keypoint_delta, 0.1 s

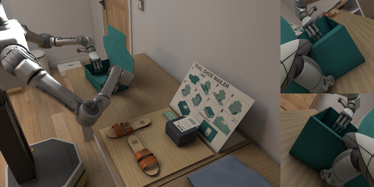R -177 836 1232, -12 97 21, -50 -25 83, 5, tips 17 39 133, 25 60 134, 7 61 134, -11 61 131. L -329 832 1474, 13 97 -21, -51 25 83, 7, tips 17 -41 132, 24 -64 134, 7 -65 133, -11 -66 131. Base. Camera 857, 0 57 82, 100 0 0

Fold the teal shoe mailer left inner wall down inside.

R500514498494498505499500497t502518493i499493497m500499499r500498499 L501503500504498490497500502t502475489i499513495m500504498r500503499 B500500500
